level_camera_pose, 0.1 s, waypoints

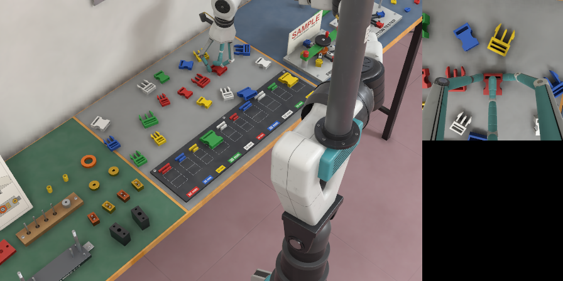R 2 1350 1483, -10 99 8, 93 6 35, 34, tips 0 -27 200, 23 15 200, 14 -8 183. Camera 1362, -1 76 65, 100 1 0
R501837621490599508593506535034t500500500i500500500m500500500

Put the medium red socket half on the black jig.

R500833620491599508594505534019t500508498i491489497
